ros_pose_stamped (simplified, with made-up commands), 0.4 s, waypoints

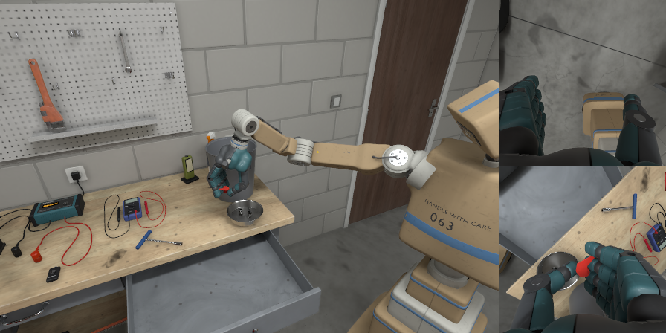R 546 -634 328, 24 -19 -95, 49 -83 28, 10, tips 0 -21 179, 43 14 183, 14 14 183, -14 14 183, -43 14 183. L 649 241 59, -5 0 -100, 0 -100 0, 156, tips 0 97 180, 43 -93 183, 14 -93 183, -14 -93 183, -43 -93 183. Camera 1025 101 871, -56 -69 -46, -77 64 -3
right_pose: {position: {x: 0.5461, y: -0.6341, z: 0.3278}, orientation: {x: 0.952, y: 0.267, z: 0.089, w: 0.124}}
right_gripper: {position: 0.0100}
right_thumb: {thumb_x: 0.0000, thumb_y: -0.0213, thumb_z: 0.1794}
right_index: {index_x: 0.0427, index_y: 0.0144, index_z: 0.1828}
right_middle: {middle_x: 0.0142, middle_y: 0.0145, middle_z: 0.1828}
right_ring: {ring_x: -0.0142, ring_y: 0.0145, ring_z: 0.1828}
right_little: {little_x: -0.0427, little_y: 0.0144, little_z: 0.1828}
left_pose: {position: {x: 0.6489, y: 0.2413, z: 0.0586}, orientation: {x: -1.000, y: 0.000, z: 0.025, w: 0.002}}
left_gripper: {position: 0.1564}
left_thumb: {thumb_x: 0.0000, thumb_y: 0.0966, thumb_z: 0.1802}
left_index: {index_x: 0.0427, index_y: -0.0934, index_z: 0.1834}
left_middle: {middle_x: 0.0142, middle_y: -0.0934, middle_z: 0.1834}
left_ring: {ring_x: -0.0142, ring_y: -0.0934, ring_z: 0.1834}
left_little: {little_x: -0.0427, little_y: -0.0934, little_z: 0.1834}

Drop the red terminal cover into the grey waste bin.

right_pose: {position: {x: 0.4888, y: -0.6852, z: 0.4181}, orientation: {x: 0.868, y: 0.463, z: 0.062, w: 0.170}}
right_gripper: {position: 0.0000}
right_thumb: {thumb_x: 0.0000, thumb_y: -0.0167, thumb_z: 0.1779}
right_index: {index_x: 0.0427, index_y: 0.0131, index_z: 0.1823}
right_middle: {middle_x: 0.0142, middle_y: 0.0119, middle_z: 0.1821}
right_ring: {ring_x: -0.0142, ring_y: 0.0128, ring_z: 0.1821}
right_little: {little_x: -0.0427, little_y: 0.0128, little_z: 0.1821}
left_pose: {position: {x: 0.6488, y: 0.2413, z: 0.0588}, orientation: {x: -1.000, y: 0.000, z: 0.025, w: 0.002}}
